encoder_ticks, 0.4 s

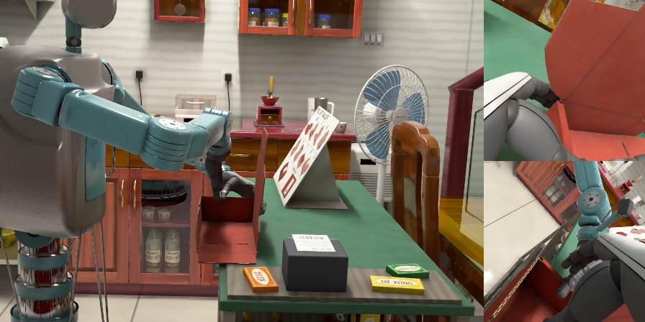R joints 82 17 -83 98 79 -57 -19, 437 74 97, 10 2 -99, -7 100 1, 84, tips 15 -3 124, 21 94 126, 5 96 125. L joints 37 50 -55 105 70 -17 71, 505 100 60, 0 -95 -31, -96 -9 25, 89, tips 16 5 124, 22 -98 126, 4 -99 125. Torso joints 267. Base. Camera 565 -1669 510, -4 98 -19, 100 4 4
2976,2240,1108,3159,2949,1403,1837,84,15,-3,124,21,94,126,5,96,125,2470,2619,1427,3238,2842,1855,2858,89,16,5,124,22,-98,126,4,-99,125,267,0,0,2048

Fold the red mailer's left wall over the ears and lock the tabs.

2959,2349,1108,3183,2978,1426,1729,96,16,-13,123,21,105,125,3,109,125,2468,2621,1420,3235,2850,1867,2842,86,6,3,124,22,-98,126,4,-99,125,267,0,0,2048
